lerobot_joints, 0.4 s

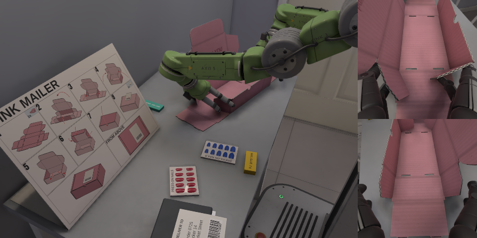R joints 26 -32 58 55 78 -116 20, 384 -170 38, 10 66 -74, 99 -16 0, 126, tips 18 -101 127, 18 101 129, -18 102 129, -18 -102 128. L joints 8 -7 48 38 76 -115 16, 448 96 28, -13 -64 -76, -98 19 1, 126, tips 18 96 135, 18 -66 146, -18 -47 148, -18 54 146. Torso joints 781. Base. Camera 33 893 612, 45 -66 -60, -83 -56 0
{"right_j1.pos": 26.4, "right_j2.pos": -32.2, "right_j3.pos": 57.9, "right_j4.pos": 55.1, "right_j5.pos": 78.5, "right_j6.pos": -116.1, "right_j7.pos": 20.0, "right_grip.pos": 100, "right_thumb_x.pos": 18.4, "right_thumb_y.pos": -101.0, "right_thumb_z.pos": 127.3, "right_index_x.pos": 18.4, "right_index_y.pos": 101.0, "right_index_z.pos": 129.5, "right_middle_x.pos": -18.4, "right_middle_y.pos": 101.8, "right_middle_z.pos": 128.9, "right_ring_x.pos": -18.4, "right_ring_y.pos": -102.5, "right_ring_z.pos": 128.5, "left_j1.pos": 8.4, "left_j2.pos": -7.2, "left_j3.pos": 47.5, "left_j4.pos": 37.7, "left_j5.pos": 76.0, "left_j6.pos": -114.7, "left_j7.pos": 16.0, "left_grip.pos": 100, "left_thumb_x.pos": 18.0, "left_thumb_y.pos": 96.2, "left_thumb_z.pos": 134.7, "left_index_x.pos": 18.4, "left_index_y.pos": -66.4, "left_index_z.pos": 145.8, "left_middle_x.pos": -18.4, "left_middle_y.pos": -46.7, "left_middle_z.pos": 148.3, "left_ring_x.pos": -18.4, "left_ring_y.pos": 54.0, "left_ring_z.pos": 146.1, "t1.pos": 781.2, "forward.pos": 0.0, "left.pos": 0.0, "turn_left.pos": 0.0}

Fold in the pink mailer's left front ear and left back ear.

{"right_j1.pos": 26.2, "right_j2.pos": -32.0, "right_j3.pos": 57.9, "right_j4.pos": 55.0, "right_j5.pos": 78.5, "right_j6.pos": -116.1, "right_j7.pos": 20.3, "right_grip.pos": 100, "right_thumb_x.pos": 18.4, "right_thumb_y.pos": -101.7, "right_thumb_z.pos": 126.9, "right_index_x.pos": 18.4, "right_index_y.pos": 101.9, "right_index_z.pos": 128.6, "right_middle_x.pos": -18.4, "right_middle_y.pos": 102.1, "right_middle_z.pos": 128.8, "right_ring_x.pos": -18.4, "right_ring_y.pos": -102.2, "right_ring_z.pos": 128.8, "left_j1.pos": 8.3, "left_j2.pos": -7.5, "left_j3.pos": 45.7, "left_j4.pos": 38.2, "left_j5.pos": 75.1, "left_j6.pos": -112.2, "left_j7.pos": 13.7, "left_grip.pos": 100, "left_thumb_x.pos": 16.2, "left_thumb_y.pos": 95.9, "left_thumb_z.pos": 134.6, "left_index_x.pos": 18.4, "left_index_y.pos": -58.4, "left_index_z.pos": 146.8, "left_middle_x.pos": -17.4, "left_middle_y.pos": -44.6, "left_middle_z.pos": 148.9, "left_ring_x.pos": -17.4, "left_ring_y.pos": 46.4, "left_ring_z.pos": 148.0, "t1.pos": 780.0, "forward.pos": 0.0, "left.pos": 0.0, "turn_left.pos": 0.0}
